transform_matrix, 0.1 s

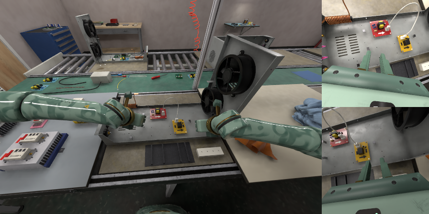R 448 -209 942, 57 3 -82, 5 -100 0, 27. L 479 88 964, 54 -23 -81, -38 -93 1, 27. Base. Head -2 45. Camera 146 -2 1378, 71 -2 -71, -3 -100 0
right matrix: 0.819 0.047 0.572 0.448 0.036 -0.999 0.030 -0.209 0.573 -0.004 -0.820 0.942; gripper: 0.027
left matrix: 0.754 -0.379 0.536 0.479 -0.300 -0.925 -0.232 0.088 0.584 0.014 -0.811 0.964; gripper: 0.027
base: 0.000 0.000 0.000
head: -0.034 0.784

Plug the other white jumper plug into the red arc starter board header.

right matrix: 0.819 0.046 0.571 0.448 0.036 -0.999 0.030 -0.210 0.572 -0.004 -0.820 0.942
left matrix: 0.753 -0.385 0.534 0.476 -0.306 -0.923 -0.234 0.091 0.583 0.013 -0.813 0.965
